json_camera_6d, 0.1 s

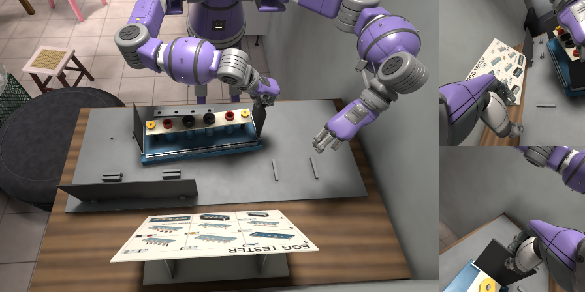R 137 -137 786, 4 49 87, 97 -23 9, 0, tips 15 37 124, 23 52 125, 7 51 125, -10 43 56. L 293 -15 658, -1 50 87, 81 -50 29, 47, tips 15 -16 124, 24 -78 126, 6 -78 126, -10 -40 66. Base. Camera 797, 1 -49 -87
{"right": {"position": [0.137, -0.137, 0.786], "rotation": [-0.249, -0.842, 0.478, 0.968, -0.235, 0.091], "gripper": 0.000, "thumb": [0.015, 0.037, 0.124], "index": [0.023, 0.052, 0.125], "middle": [0.007, 0.051, 0.125], "ring": [-0.010, 0.043, 0.056]}, "left": {"position": [0.293, -0.015, 0.658], "rotation": [-0.584, -0.707, 0.400, 0.812, -0.504, 0.294], "gripper": 0.047, "thumb": [0.015, -0.016, 0.124], "index": [0.024, -0.078, 0.126], "middle": [0.006, -0.078, 0.126], "ring": [-0.010, -0.040, 0.066]}, "base": [0.000, 0.000, 0.000]}

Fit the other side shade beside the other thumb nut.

{"right": {"position": [0.137, -0.135, 0.787], "rotation": [-0.248, -0.842, 0.480, 0.968, -0.233, 0.092], "gripper": 0.000, "thumb": [0.015, 0.038, 0.123], "index": [0.023, 0.052, 0.124], "middle": [0.007, 0.051, 0.125], "ring": [-0.010, 0.043, 0.056]}, "left": {"position": [0.293, -0.015, 0.658], "rotation": [-0.584, -0.707, 0.400, 0.812, -0.504, 0.294], "gripper": 0.047, "thumb": [0.015, -0.017, 0.124], "index": [0.024, -0.077, 0.126], "middle": [0.006, -0.078, 0.126], "ring": [-0.010, -0.040, 0.066]}, "base": [0.000, 0.000, 0.000]}
